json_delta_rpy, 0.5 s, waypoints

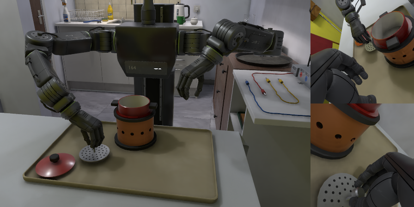R 550 -89 60, 0 4 -100, 0 100 4, 14, tips 12 22 105, 17 49 105, 3 48 106, -10 44 103, -23 46 92. L 478 208 220, 0 0 -100, -37 93 0, 27, tips 13 -19 104, 18 -60 105, 3 -59 105, -10 -60 102, -23 -61 92. Base. Camera 1182 211 503, -90 -14 -41, -16 99 0

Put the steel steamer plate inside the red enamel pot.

{"right": {"position": {"x": 0.2, "y": -0.1, "z": 12.5}, "grip": 0.00, "thumb": {"thumb_x": 1.7, "thumb_y": 20.5, "thumb_z": -6.7}, "index": {"index_x": -0.4, "index_y": -11.4, "index_z": -3.9}, "middle": {"middle_x": 0.8, "middle_y": -6.2, "middle_z": -3.5}, "ring": {"ring_x": 0.0, "ring_y": -1.9, "ring_z": -0.1}, "little": {"little_x": 0.1, "little_y": -1.8, "little_z": -0.1}}, "left": {"position": {"x": 0.1, "y": -0.1, "z": 0.0}, "thumb": {"thumb_x": 0.1, "thumb_y": 0.6, "thumb_z": 0.0}, "index": {"index_x": -0.1, "index_y": -0.3, "index_z": -0.2}, "middle": {"middle_x": 0.0, "middle_y": -0.1, "middle_z": 0.0}, "ring": {"ring_x": 0.0, "ring_y": -0.2, "ring_z": 0.0}, "little": {"little_x": -0.4, "little_y": 0.2, "little_z": -0.1}}, "base": {"forward": 0.0, "left": -0.1, "turn_left": 0.0}}
